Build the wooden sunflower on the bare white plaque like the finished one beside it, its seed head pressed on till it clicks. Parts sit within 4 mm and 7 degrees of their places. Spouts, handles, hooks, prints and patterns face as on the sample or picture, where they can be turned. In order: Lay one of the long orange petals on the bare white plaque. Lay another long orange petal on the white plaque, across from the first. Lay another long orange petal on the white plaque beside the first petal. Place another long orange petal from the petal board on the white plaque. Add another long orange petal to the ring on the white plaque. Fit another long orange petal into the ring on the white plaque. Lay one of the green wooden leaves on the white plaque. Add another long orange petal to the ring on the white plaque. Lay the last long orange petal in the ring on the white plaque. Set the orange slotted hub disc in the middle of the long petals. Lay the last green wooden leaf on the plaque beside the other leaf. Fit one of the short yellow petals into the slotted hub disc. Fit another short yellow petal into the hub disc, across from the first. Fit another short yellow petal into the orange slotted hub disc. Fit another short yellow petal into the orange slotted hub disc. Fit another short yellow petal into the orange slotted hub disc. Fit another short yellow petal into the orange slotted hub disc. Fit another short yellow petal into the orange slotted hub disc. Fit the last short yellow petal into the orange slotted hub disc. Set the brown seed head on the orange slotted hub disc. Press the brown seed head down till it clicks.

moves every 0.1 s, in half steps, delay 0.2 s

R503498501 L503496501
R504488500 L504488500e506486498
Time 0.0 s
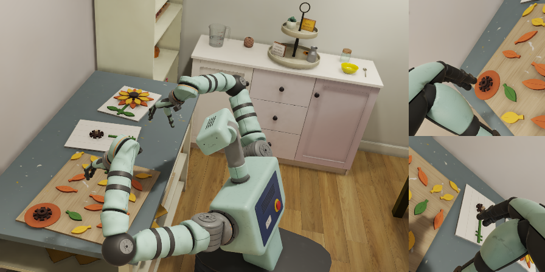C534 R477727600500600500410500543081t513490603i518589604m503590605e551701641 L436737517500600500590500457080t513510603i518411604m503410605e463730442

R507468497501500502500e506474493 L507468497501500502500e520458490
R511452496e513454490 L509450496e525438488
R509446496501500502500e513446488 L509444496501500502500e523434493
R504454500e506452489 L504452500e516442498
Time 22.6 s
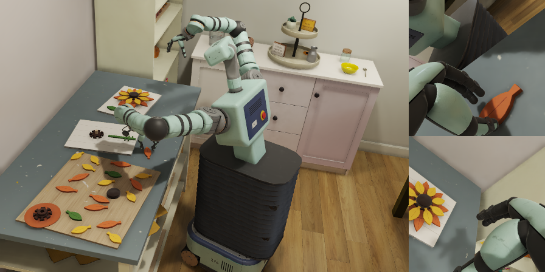C534 R484722758501600500413500550081t513490603i518589604m503590605e562695791 L462789640503600501402503483036t513485604i518436605m503436605e475724581

L503504501500496500500
L502504499
L502504499
L503504501
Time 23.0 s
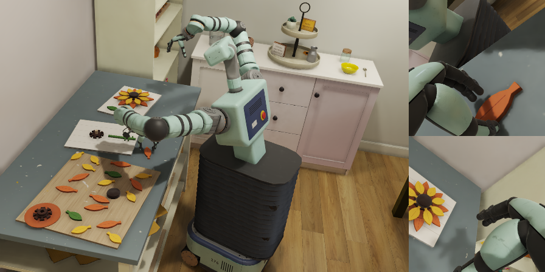C534 R484722758501600500413500550081t513490603i518589604m503590605e562695791 L461791640503600501402503479039t513486604i518435605m503435605e475724581

L503504501
L502506499
L502506499
L503504501
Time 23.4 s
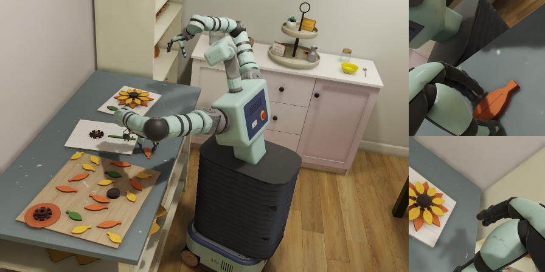C534 R484722758501600500413500550081t513490603i518589604m503590605e562695791 L461792640503600501402503479039t513486604i518435605m503435605e475724582

hold
hold
L502500499t500499500i500501500
Lt500494500i500505500m500505500
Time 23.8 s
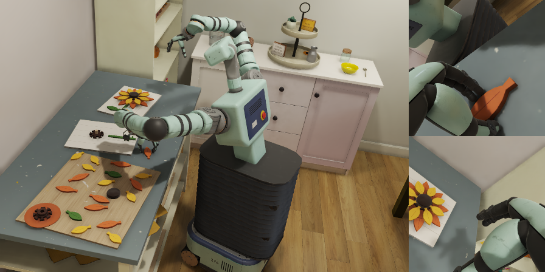C534 R484722758501600500413500550081t513490603i518589604m503590605e562695791 L461793640503600501402503479039t513487604i518435605m503435605e474724582

L502500499500500500500t500495500
Li500505500m500505500
L504500500t500495500i500506500m500505500
Li500505500m500505500
Lt500495500i500506500m500505500
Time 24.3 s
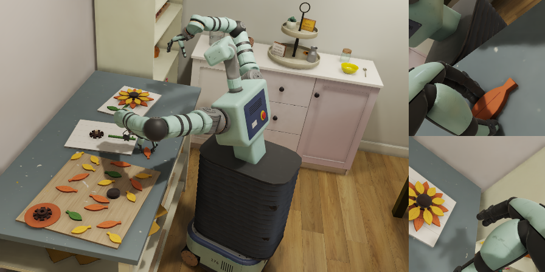C534 R484722758501600500413500550081t513490603i518589604m503590605e562695791 L461793640502600501402502479032t513486605i518441605m503440605e474724582

Lt500499500i500501500m500505500
Lm500505500
Lt500494499i500504499m500500499
Lt500490498i500507498m500500499
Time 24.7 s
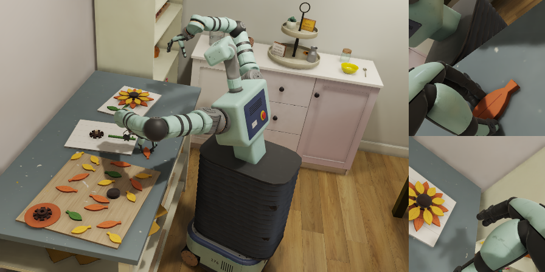C534 R484722758501600500413500550081t513490603i518589604m503590605e562695791 L461793640502600501402502479029t513486605i518443606m503445606e474724582

hold
Lm500502500
Li499505499m500502499
hold
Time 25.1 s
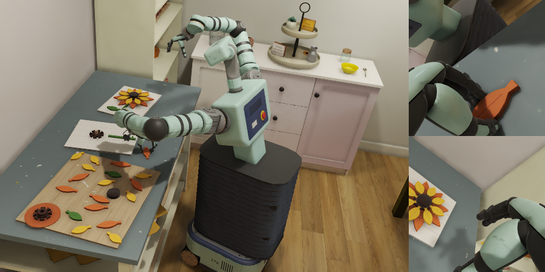C534 R484722758501600500413500550081t513490603i518589604m503590605e562695791 L461793640502600501402502479028t513485604i518445605m503444605e474724582

hold
L504496499
L504490499
L503482501500500500500
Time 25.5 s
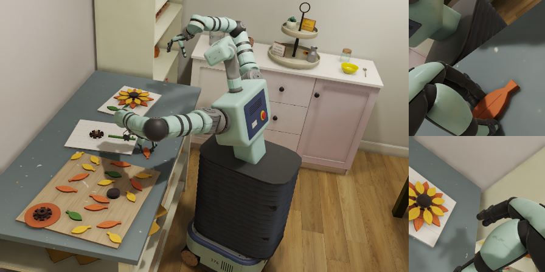C534 R484722758501600500413500550081t513490603i518589604m503590605e562695791 L461793640502600501402502479027t512485604i518444606m503445605e475724582

L503478501
L503474501499500503500
L503470501
L504478500
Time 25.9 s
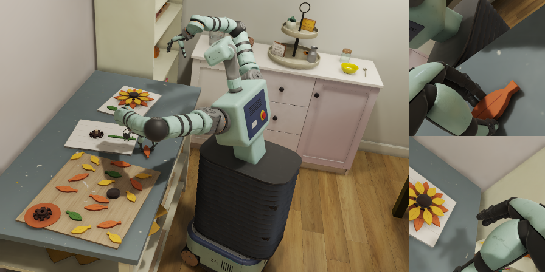C534 R484722758501600500413500550081t513490603i518589604m503590605e562695791 L461790640502600500402502479027t512485604i518444606m503445605e476724581

hold
L502494499
hold
hold
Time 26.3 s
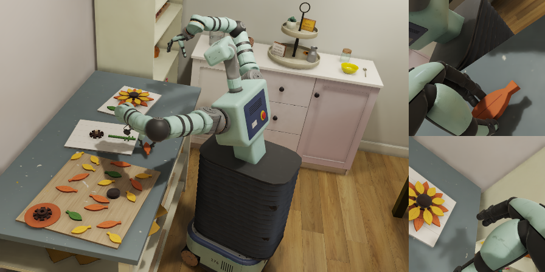C534 R484722758501600500413500550081t513490603i518589604m503590605e562695791 L461787640501600500402501479027t512485604i518444606m503445605e476723580

L503490501
L503478501
L496478501501498502500
L489488504500492500500
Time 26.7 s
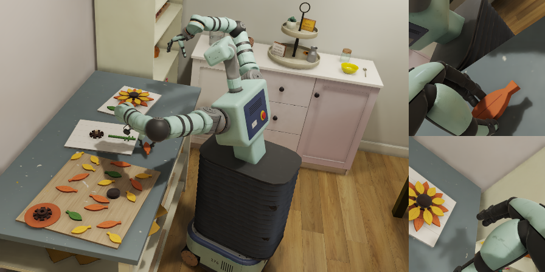C534 R484722758501600500413500550081t513490603i518589604m503590605e562695791 L461785640501600500402501479027t512485604i518444606m503445605e477723580

L477496507500484500500
L464498508500476500500
L454498510500470500500
L447498513501466502500t502491499i500506498
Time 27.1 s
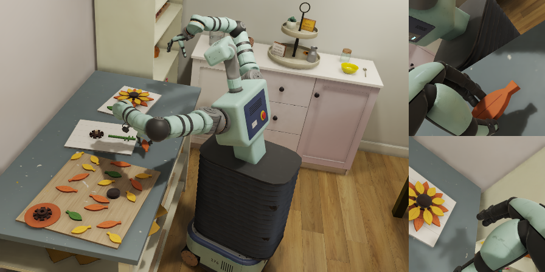C534 R484722758501600500413500550081t513490603i518589604m503590605e562695791 L456784641501600500405502467027t512485604i518444606m503445605e476723581

L445496513501464502500
L443496514500464500500
L443496514498464501500
L443496514499464503500
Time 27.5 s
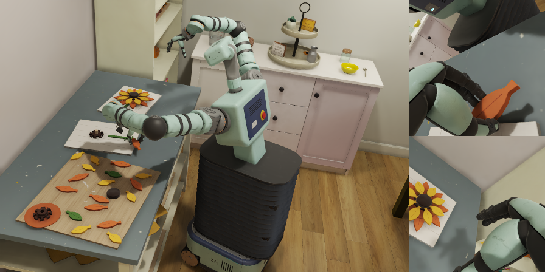C534 R484722758501600500413500550081t513490603i518589604m503590605e562695791 L443784644502600501417502444027t513484604i518444605m503445605e472724584

L443494514501464502500
L445492513501464502500e483496522
L445492513501464502500
L443492514501464502500
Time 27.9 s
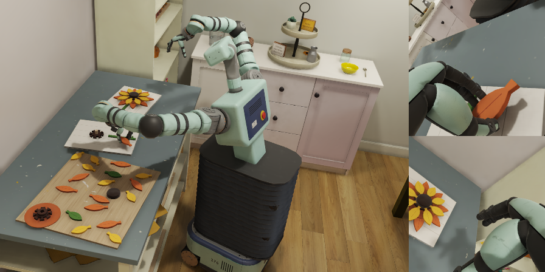C534 R484722758501600500413500550081t513490603i518589604m503590605e562695791 L430783647502600501436502423027t513484604i518444605m503445605e469724588

L443492514499464503500
L443490514499462503500
L445490513501462502500
L446490515501464502500
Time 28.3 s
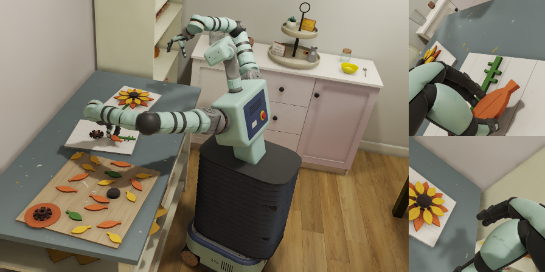C534 R484722758501600500413500550081t513490603i518589604m503590605e562695791 L418782650501600501457501410027t513484604i518444605m503445605e465724592

L443492514501464502500
L443494514501464502500
L446496515499464503500
L446496515499464503500
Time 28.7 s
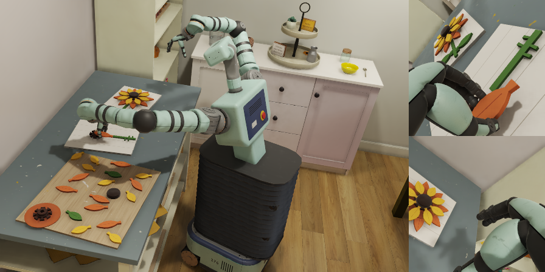C534 R484722758501600500413500550081t513490603i518589604m503590605e562695791 L404781653501600502487502401027t513484604i518444605m503445605e462725597

L443494514501464502500
L443496514501462502500t500491499m500502500
L450498514499466503500
L460502512499472503500
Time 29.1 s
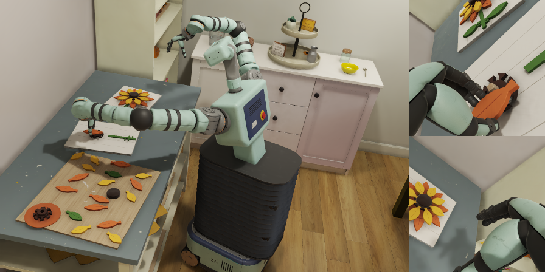C534 R484722758501600500413500550081t513490603i518589604m503590605e562695791 L392781656500600502511501401027t513484604i518444605m503445605e458727604

L471510509501480502500
L483522505500488500500
L493524503500492500500
L498516501
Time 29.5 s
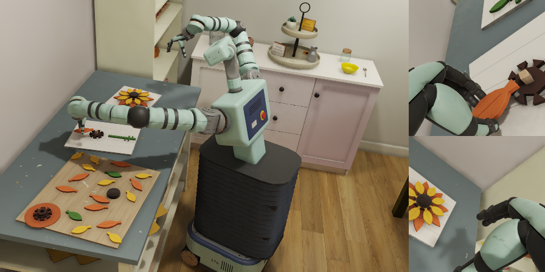C534 R484722758501600500413500550081t513490603i518589604m503590605e562695791 L383783658500600502530501404027t513484605i518444605m503444605e455729609

L504506500
hold
L504496500
hold
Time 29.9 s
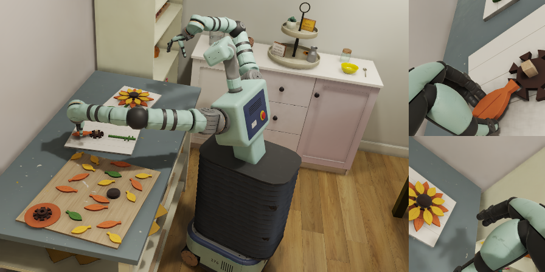C534 R484722758501600500413500550081t513490603i518589604m503590605e562695791 L382787658500600501532501405027t513484605i518444605m503444605e455730609

hold
hold
hold
L505494502
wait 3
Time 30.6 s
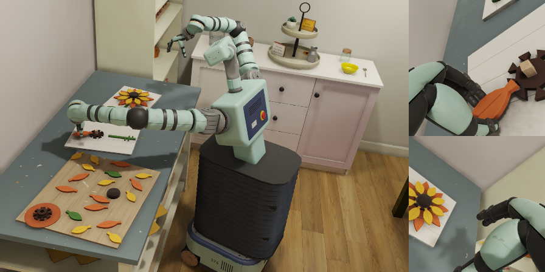C534 R484722758501600500413500550081t513490603i518589604m503590605e562695791 L382787658500600501532501405027t513484605i518444605m503444605e455730609

L503500501498504501500
L503504503499506503500
L502504506
L502504506
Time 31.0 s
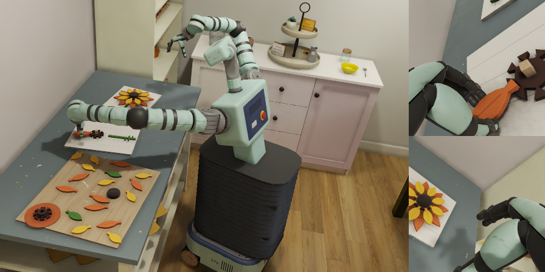C534 R484722758501600500413500550081t513490603i518589604m503590605e562695791 L382788659499600501530501405027t513484605i518444605m503444605e454731609

L503504503
L503502501
L504502499
L504502499
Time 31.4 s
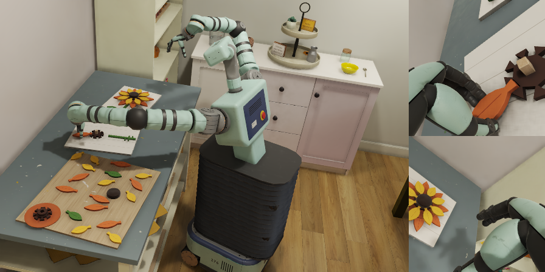C534 R484722758501600500413500550081t513490603i518589604m503590605e562695791 L382790659499600501530501404027t513484605i518444605m503444605e454732610

hold
hold
hold
Lt500496499i500503499m500501499
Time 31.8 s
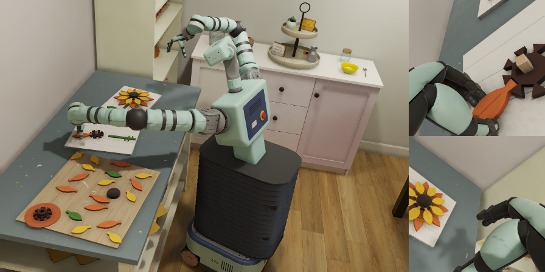C534 R484722758501600500413500550081t513490603i518589604m503590605e562695791 L382790659499600501530501404027t513484605i518444605m503444605e454732610

L504494500t501500500i500501500m500501500
L506494500t500501500i500499500m500499500
Lt500501500i500498500m500498500
Lt500502500i500498500m500497500
Lt500503500i500497500m500497500
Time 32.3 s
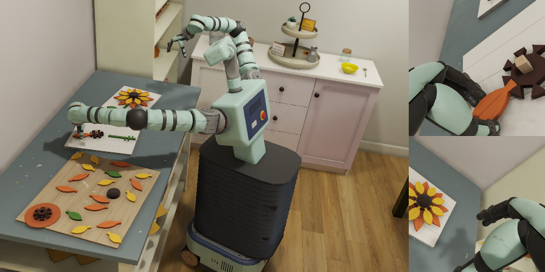C534 R484722758501600500413500550081t513490603i518589604m503590605e562695791 L382790659499600501530501404030t513486605i518443605m503443605e454732609

Lt500504500i500493500m500492500
Lt500501500
Lt500498500
hold
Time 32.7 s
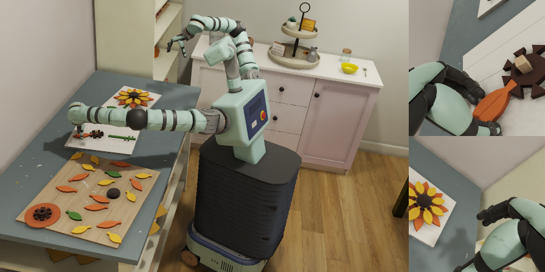C534 R484722758501600500413500550081t513490603i518589604m503590605e562695791 L382790659499600501530501404040t513489605i518436605m503436605e454732609

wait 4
L504496499
hold
hold
hold
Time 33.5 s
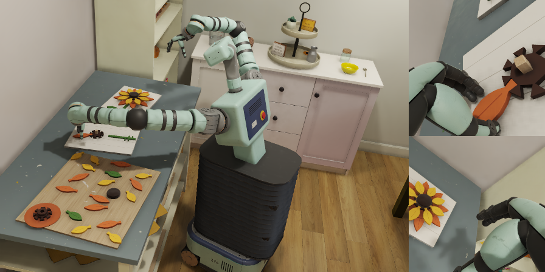C534 R484722758501600500413500550081t513490603i518589604m503590605e562695791 L382790659499600501530501404039t513487605i518435605m503435605e454732609

L503480501
L504466499e496484512
L508472488e501486502
L511484474500496500500
